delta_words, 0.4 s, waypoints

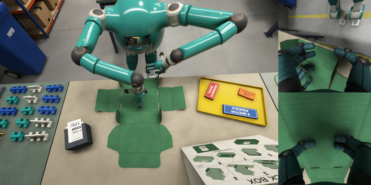R -58 783 349, 0 100 0, 0 0 100, 44, tips 0 -31 129, 12 30 130, -12 30 130. L 22 734 525, -54 82 19, 84 53 11, 43, tips 0 31 129, 12 -30 131, -12 -30 131. Base. Camera 785, -8 89 45, 100 9 0

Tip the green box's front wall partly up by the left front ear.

R down 15 tipaway 0 open 1t500500502i500500503m500500503 L near 14 tipright 1 open 1t500500500i500500500m500500500 B500500500
